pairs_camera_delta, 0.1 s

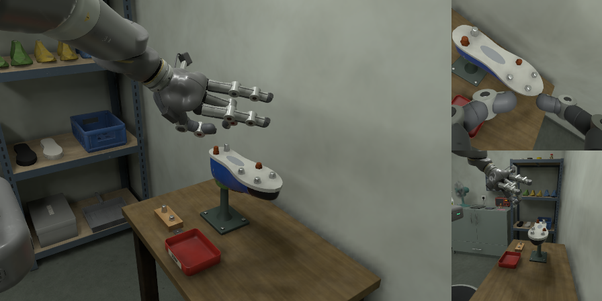R -11 -49 817, 62 48 62, 77 -21 -61, 23, tips 0 -25 158, 30 125 157, 0 22 160, -30 125 157. Camera 644, 0 -91 -41

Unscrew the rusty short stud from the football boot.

position x=+1 y=+5 z=+15 rotation rx=-0.4 ry=+0.5 rz=-0.5 grip=+1 thumb thumb_x=+0 thumb_y=+0 thumb_z=+0 index index_x=+0 index_y=+0 index_z=+0 middle middle_x=+0 middle_y=+0 middle_z=+0 ring ring_x=+0 ring_y=+0 ring_z=+0
